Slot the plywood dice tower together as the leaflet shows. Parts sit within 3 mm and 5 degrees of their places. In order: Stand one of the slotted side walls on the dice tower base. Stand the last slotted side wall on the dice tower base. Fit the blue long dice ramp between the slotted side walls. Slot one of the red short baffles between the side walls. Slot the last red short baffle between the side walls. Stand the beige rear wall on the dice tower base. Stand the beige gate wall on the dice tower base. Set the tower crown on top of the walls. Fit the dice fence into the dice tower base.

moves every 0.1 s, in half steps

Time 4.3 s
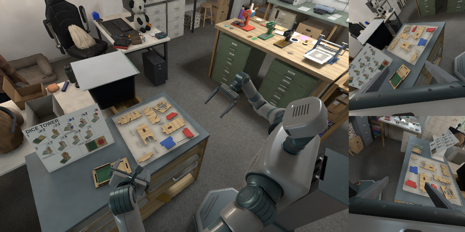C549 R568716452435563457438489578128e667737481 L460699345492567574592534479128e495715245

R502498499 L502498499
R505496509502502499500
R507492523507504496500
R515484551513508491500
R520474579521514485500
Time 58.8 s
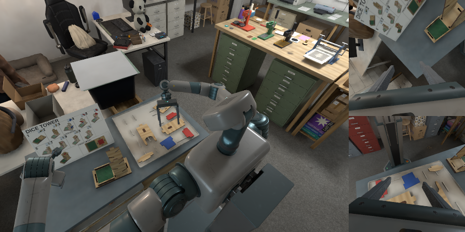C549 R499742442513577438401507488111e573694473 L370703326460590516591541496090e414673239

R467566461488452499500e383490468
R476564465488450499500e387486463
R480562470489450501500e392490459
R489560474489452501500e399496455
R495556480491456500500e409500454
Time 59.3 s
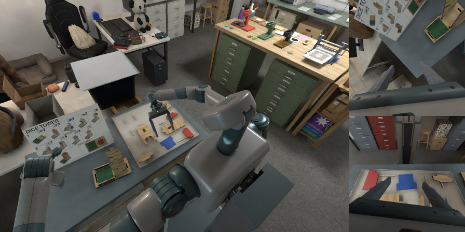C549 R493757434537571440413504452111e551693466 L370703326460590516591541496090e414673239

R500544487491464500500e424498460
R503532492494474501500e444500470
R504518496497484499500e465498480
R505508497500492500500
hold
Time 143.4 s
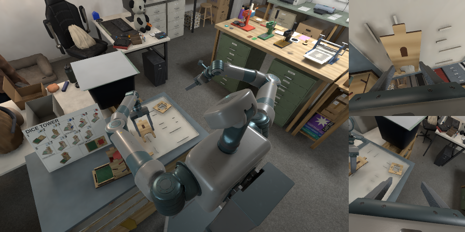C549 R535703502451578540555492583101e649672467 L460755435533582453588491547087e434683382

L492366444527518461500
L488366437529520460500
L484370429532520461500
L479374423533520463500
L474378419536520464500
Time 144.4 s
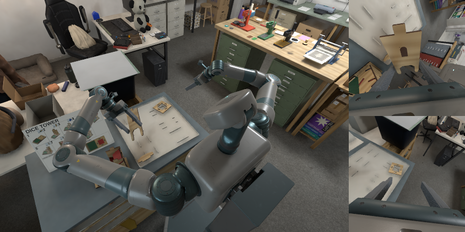C549 R534703502451578540555492583101e649672466 L450708407563575480578437506087e400672337

L441432415542518472500
L435444416545516473500
L432454420545516475500
L429464422546514476500
L426476425547514478500
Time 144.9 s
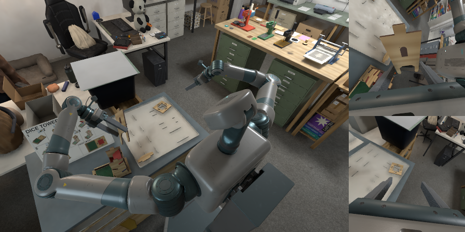C549 R534703502451578540555492583101e649672466 L437697391574567494564427476087e395674313

L425488428548512480500e497516405
L425498432549512482500e500516412
L425510437548510484500
L427522441548510484500
L429534444549508486500
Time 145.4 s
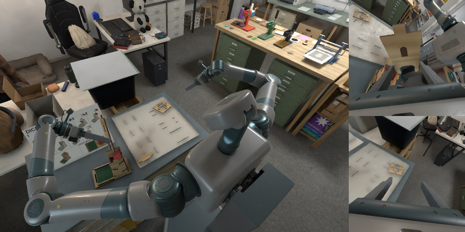C549 R534703502451578540555492583101e649672467 L421698378582556509551432447087e395678294

L432546449552508487500
L437558456553506489500
L443570459553506489500
L449582465552504492500
L456594471553502493500
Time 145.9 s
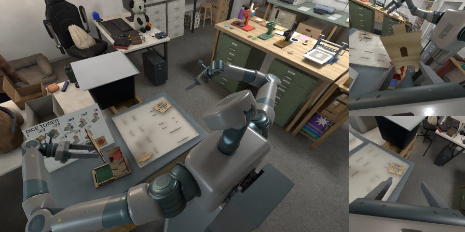C549 R534703502451578540555492583101e649672467 L409708370587544522544450426087e398686283

L465608480553500493500
L475620486552500496500
L486632494552498496500
L496636500551496499500
L505634506545496500500e529578530
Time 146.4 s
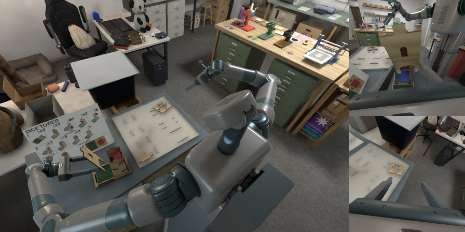C549 R534703502451578540555492583101e649672467 L403734367589527537542481411087e403700283

L514624511538496501500e527572536
L519604511528496502500
L521582510519498502500
L518556509
L514538506505500502500
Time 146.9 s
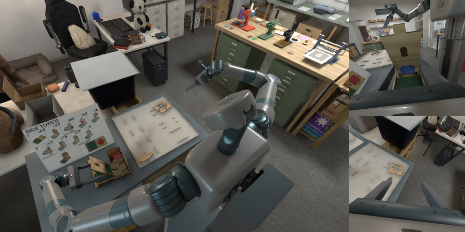C549 R534703502451578540555492583101e649672467 L406755369588519543544499410087e408712288

L509520504
L505510502
hold
hold
hold
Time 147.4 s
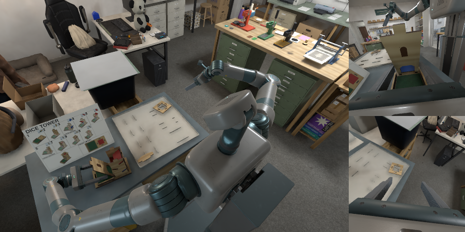C549 R534703502451578540555492583101e649672467 L406758370588519543544500410087e408714289

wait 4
L503498501
L504498503
hold
hold
hold
L504504500499498498500
L507508501
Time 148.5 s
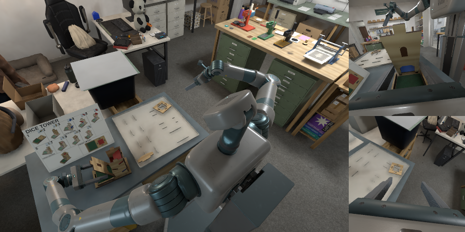C549 R534703502451578540555492583101e649672467 L407758370588519544544500410087e409714290

L508510503
L507510501
L504508500
L504506500
L502504499
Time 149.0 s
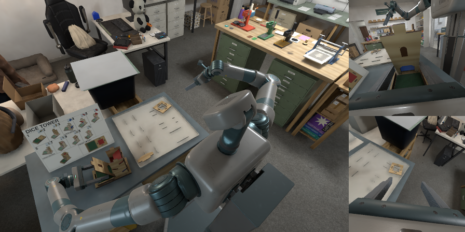C549 R534703502451578540555492583101e649672467 L407760370588519544545499411087e409715290

hold
L502500499497498504500
L504498498496498509500
L507498501489500519500
L511496504487502527500
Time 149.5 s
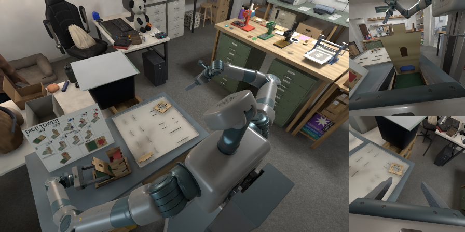C549 R534703502451578540555492583101e649672467 L408760371587523544545499411087e409714288

L516496505482500536500
L520498508481498541500
L522500509481500541500
L522502509483500538500
L519502506486500530500
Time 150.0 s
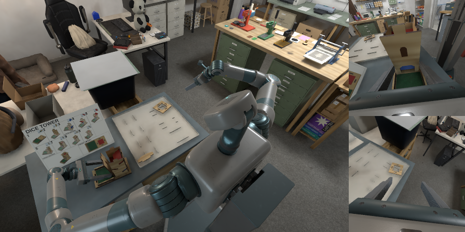C549 R534703502451578540556492583101e649673467 L411760372577550538545499411087e406705278

L513502504491500522500
hold
hold
hold
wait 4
L502498499500498500500
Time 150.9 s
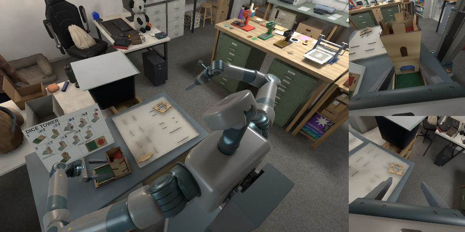C549 R534703502451578540555492583101e649672467 L413760373572559536545499411087e405702276

L499498498
L499500498502498499500
L499502498502500499505
L502502499500500500500
L502502499500500500510
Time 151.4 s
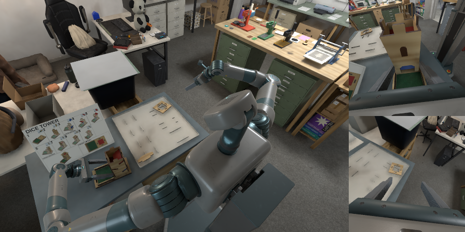C549 R534703502451578540555492583101e649672467 L412761373573558537546499411097e405702276

hold
L502500499
hold
hold
L502498499501500502490
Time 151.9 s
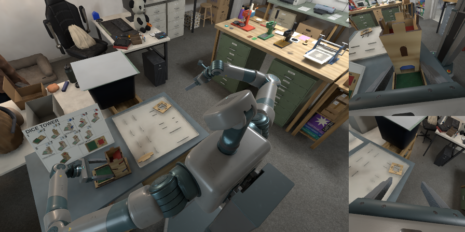C549 R534703502451578540555492583101e649672467 L412761373573558537546499411097e405702276

hold
hold
L502498499500500500500
hold
L502498499500500500514
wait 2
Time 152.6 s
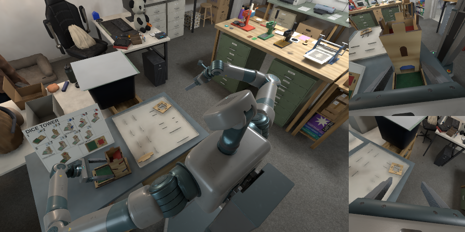C549 R534703502451578540555492583101e649672467 L412761373572558537546499411102e405702276

hold
hold
hold
R491508500499500498525 L492494493
R477522503498502496500 L480490488
R454546507496502496500e446522525 L459480481498498505500
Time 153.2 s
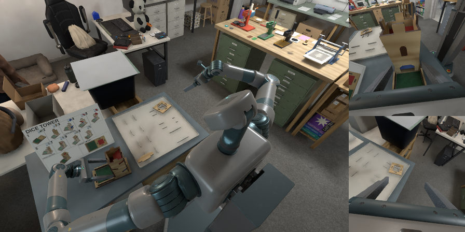C549 R533704502452578540556492583126e647673468 L411760372572559537546500411102e405702276

R437566512492502493500 L442472474496496511500
R423582517489504492500 L423460472496494522500
R415590518489504492500 L412450473494490532500
R412594520488504490500 L408440482491488540500
R410598521488504490500 L409432488491488545500
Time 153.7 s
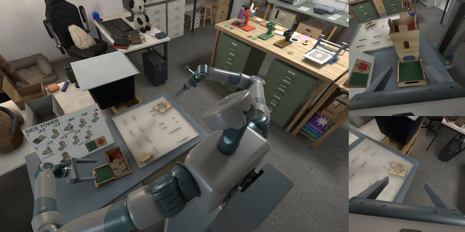C549 R518720506457584535557495582126e629681474 L396753368560570538550504413102e403693272

R410596521488504490500 L409426497490486547500
R409598524488504490500 L409422501490486547500
R409596524489504492500 L410418503490486547500
R409596524489504492500 L410416503491486549500
R413598524489504492500 L409414501491486549500
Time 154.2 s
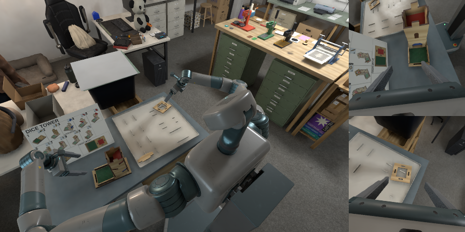C549 R499740511464589528559498581126e606691476 L377738368531588536554515417102e401683270

R418600524489504492500 L411410501491486549500
R428604521490504494500 L410410499489486548500
R438602520492504493500 L410408499489486548500
R456586515493504495500 L409408497489486548500
R470564511 L409406497491486549500
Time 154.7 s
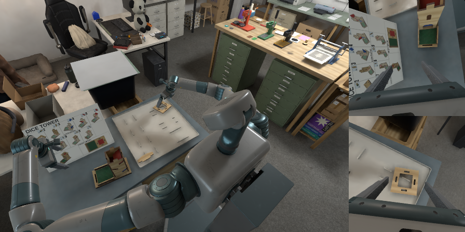C549 R484761515470593521561501579126e585698474 L358721368497595531555528421102e399676272

R486538507 L413410497490486547500
L419414496491488545500
L436430499492490538500
L453448499494492528500
L473468500497494517500
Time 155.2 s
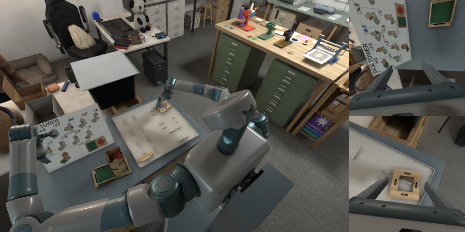C549 R482766516471593521561501579126e582700473 L343706367468592524551538423102e397672277

hold
hold
hold
hold
hold
hold
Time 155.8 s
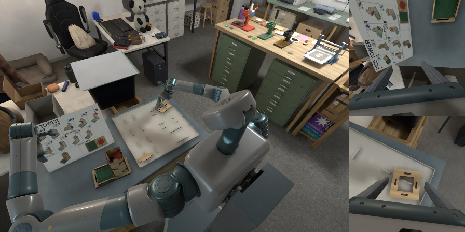C549 R482766516471593521561501579126e582700473 L341704367464590524551540424102e397671277

hold
R505498502 L504498500
hold
R506498504
hold
R504498500
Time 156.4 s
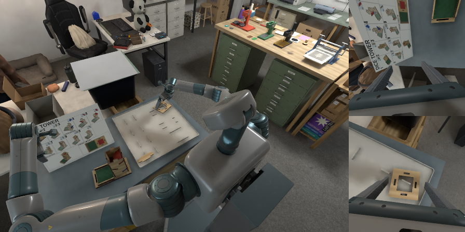C549 R482766517471593521561501579126e582700473 L341704368464590524551540424102e397671277

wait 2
L504496500
R502502499
R499506498
R497510499497500499500
R497512499
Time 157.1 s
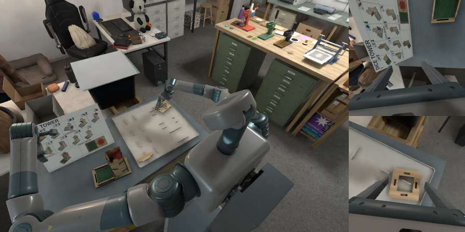C549 R482767517471593521561502579126e582700473 L341704368464590524551540424102e397671278

R497512499
R496512497
R498512496
R499514498
R500514500
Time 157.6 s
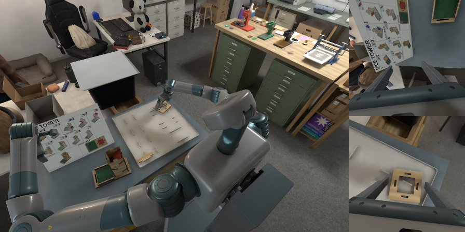C549 R481770516471594520561502579126e580701472 L341704368464590524551540424102e397671278

R500514500
R502512499
R502510499
R503506501
hold
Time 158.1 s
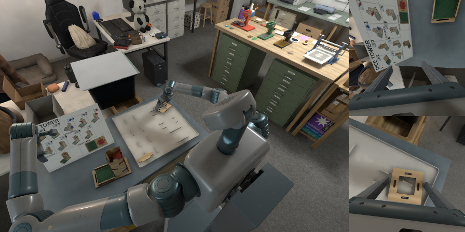C549 R480772516471594520561502579126e579703471 L341704368464590524551540424102e397671278

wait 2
R504498498500500500460
R504498498500500500460
R504498498500500500460
R502498499500500500490
R502498499500500500490
R502498499500500500490
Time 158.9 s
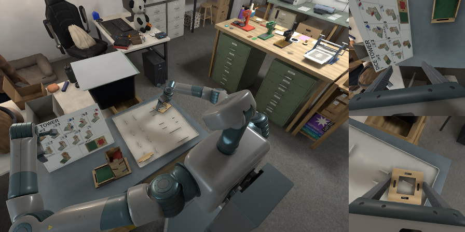C549 R480772516471594520561502579111e579703471 L341704368464590524551540424102e397671278

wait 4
R503488501
R502476499
R500452496499498503500
R497432486499494503500
R491414469497488504500
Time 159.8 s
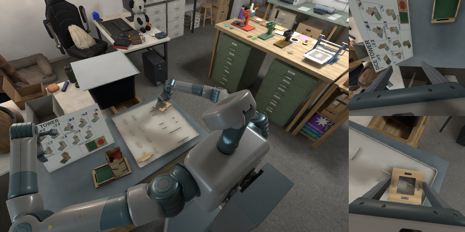C549 R480767516470593520561502580111e580700472 L341704368464590524551540424102e397671278

R480406447496480506500
R470404423494472510500
R465410404494468510500
R461418388492466511500
R456426379492466511500
